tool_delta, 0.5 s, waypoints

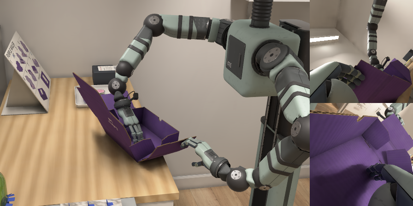R -63 725 1375, -1 100 0, 55 0 -84, 81, tips 12 -26 94, 18 104 95, 4 105 96, -11 105 93. L 142 663 1151, -56 53 64, 36 85 -39, 55, tips 13 -5 105, 17 -73 105, 3 -72 105, -11 -74 102. Base. Camera 1530, 1 39 92, 100 -3 0

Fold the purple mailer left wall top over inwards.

R501497512506502502500t500500500i500499500m498485507r500500500 L470407545489517511501t500501500i500500500m500499500r500500500 B500500500
